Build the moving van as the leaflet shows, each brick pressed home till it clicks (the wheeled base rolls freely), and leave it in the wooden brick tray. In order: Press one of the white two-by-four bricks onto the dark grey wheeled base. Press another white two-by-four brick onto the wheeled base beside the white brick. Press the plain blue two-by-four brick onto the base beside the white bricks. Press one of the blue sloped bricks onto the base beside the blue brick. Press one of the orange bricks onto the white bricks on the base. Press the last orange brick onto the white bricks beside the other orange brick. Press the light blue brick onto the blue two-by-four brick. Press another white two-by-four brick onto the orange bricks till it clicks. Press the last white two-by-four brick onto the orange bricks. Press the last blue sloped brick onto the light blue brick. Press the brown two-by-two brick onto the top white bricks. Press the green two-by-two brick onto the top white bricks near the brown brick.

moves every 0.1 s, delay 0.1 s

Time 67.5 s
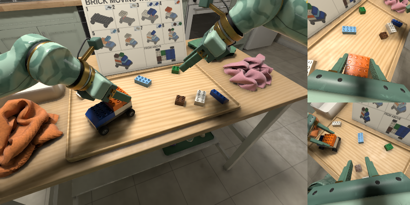C545 R521561349444579525540500591038e612540301 L473578336545577545571500429062e395544262 E479545

L502516498
L502514499497500501500
hold
L501508499498500501500
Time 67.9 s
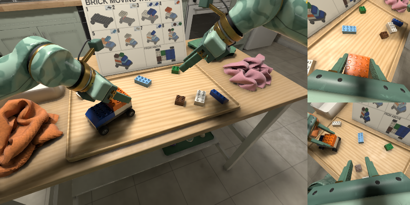C545 R521561349444579525540500591038e612540301 L473579336545577545571500429062e395544262 E479545

L501502499499500500500
L501501499
hold
hold
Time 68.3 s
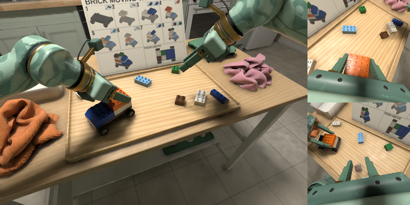C545 R521561349444579525540500591038e612540301 L473578335544578545571500429062e395544262 E479545

hold
hold
L501501499499500500510
L501501499499500500507
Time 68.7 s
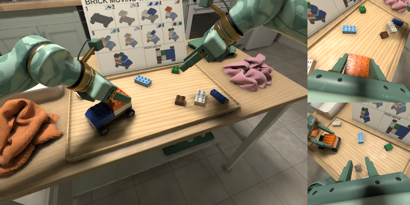C545 R521561349444579525540500591038e612540301 L473579335544578545571500429069e395544262 E479545

hold
hold
L500498499
L500489499
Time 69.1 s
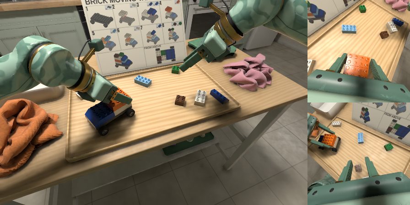C545 R521561349444579525540500591038e612540301 L473579335544578544571500429069e395544262 E479545

L501480502
L507479516501497499500
L513486533501494499517
L519498549502491499500
